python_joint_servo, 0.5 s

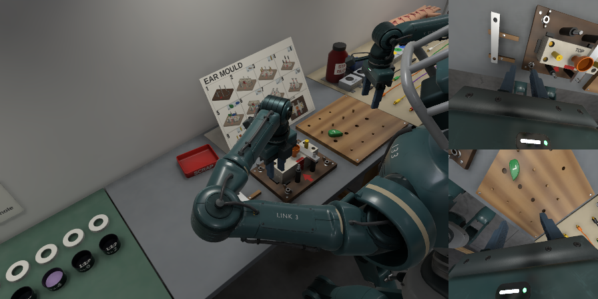R joints 143 54 -122 121 -59 88 1, 352 -228 144, 1 0 -100, 83 -56 1, 66. L joints 115 54 -96 123 111 -94 69, 354 194 107, 0 -1 -100, 0 -100 1, 30. Torso joints 304. Base. Camera -76 621 751, 63 -39 -67, -60 -79 -10
right.servo_j([2.503, 0.949, -2.131, 2.111, -1.027, 1.530, 0.022])
right.gripper.move(0.066)
left.servo_j([2.013, 0.946, -1.674, 2.151, 1.931, -1.635, 1.205])
left.gripper.move(0.030)
torso.move(0.304)
base.move(0.000, 0.000, 0.000)

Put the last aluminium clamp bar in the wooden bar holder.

right.servo_j([2.505, 0.949, -2.130, 2.109, -1.024, 1.533, 0.021])
left.servo_j([1.992, 0.517, -1.656, 1.975, 1.966, -1.530, 1.435])
torso.move(0.303)
